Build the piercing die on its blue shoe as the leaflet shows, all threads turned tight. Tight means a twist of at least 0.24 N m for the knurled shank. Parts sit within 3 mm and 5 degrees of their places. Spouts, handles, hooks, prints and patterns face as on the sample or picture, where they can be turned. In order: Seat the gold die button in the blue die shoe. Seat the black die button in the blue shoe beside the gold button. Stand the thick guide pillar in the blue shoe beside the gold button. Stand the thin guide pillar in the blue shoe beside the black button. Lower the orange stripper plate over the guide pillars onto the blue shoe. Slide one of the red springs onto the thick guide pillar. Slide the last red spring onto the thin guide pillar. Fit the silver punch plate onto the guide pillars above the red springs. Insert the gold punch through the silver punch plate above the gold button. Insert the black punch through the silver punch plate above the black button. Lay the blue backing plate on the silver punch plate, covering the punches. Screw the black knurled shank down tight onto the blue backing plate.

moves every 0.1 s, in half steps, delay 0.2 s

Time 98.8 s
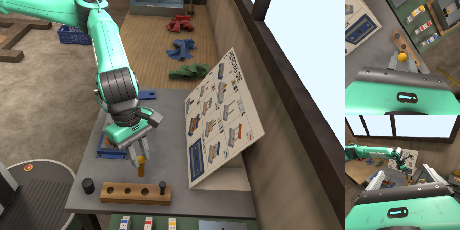C544 R426566311583515554556489418110e315613245 L486632344521595477428500431025e441577444

L464440580499514501500
L464440580500516503500e496470582
L462442582501516501500
L462446584500514500500
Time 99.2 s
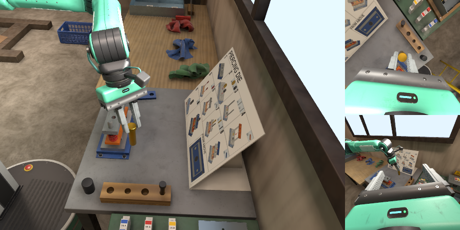C544 R426566311583515554556489418110e315613245 L479619360519595475421500439025e442571464

L462454587500514500500
L461468591500516500500
L458488594500516500500
L459512593501514501500
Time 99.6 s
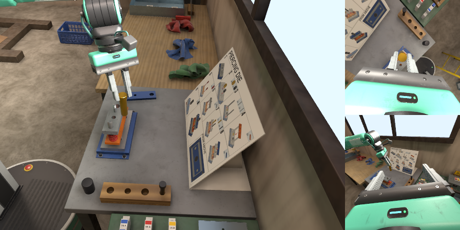C544 R426566311583515554556489418110e315613245 L472609376517595473415500447025e439566483

L464538586501512501500
L469558569499510501500
L478568549499510501500
L487562530
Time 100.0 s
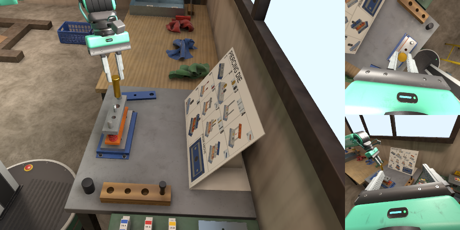C544 R426566311583515554556489418110e315613245 L463610397514595472410500457025e432568503

L493542513
L496522504
hold
L497498503
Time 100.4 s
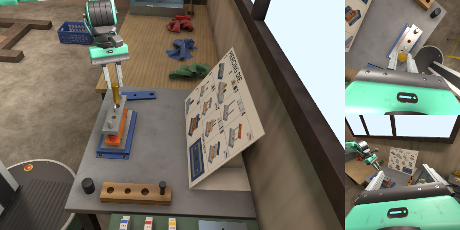C544 R426566311583515554556489418110e315613245 L460622404512595471408499461025e428576510

hold
hold
L499498501500502500500
hold
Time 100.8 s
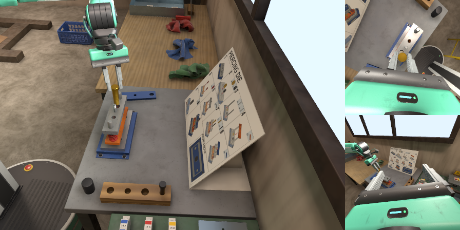C544 R426566311583515554556489418110e315613245 L459624404512595471408499461025e427576510

hold
hold
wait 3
L497502500501500499500e503494497
L496506499
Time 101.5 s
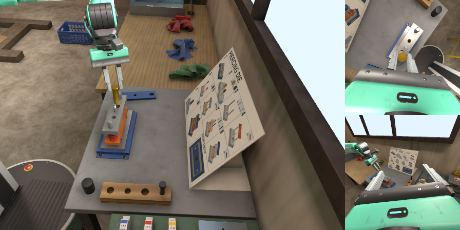C544 R426566311583515554556489418110e315613245 L460624404511595471408499462025e428576510

L496508499
L496510501
L497510503
L497506503
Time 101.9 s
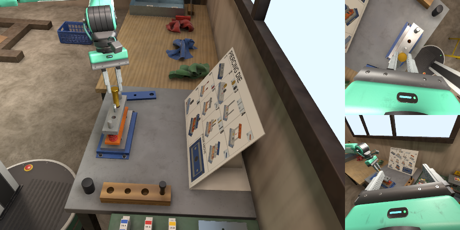C544 R426566311583515554556489418110e315613245 L459626404512595472407500462025e428576510

hold
hold
L499498501
hold
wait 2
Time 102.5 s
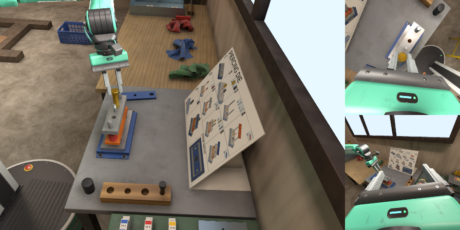C544 R426566311583515554556489418110e315613245 L459627404512595472407500462025e428577510

L499506501
L499516501
L499526501
L497534503
L497536503
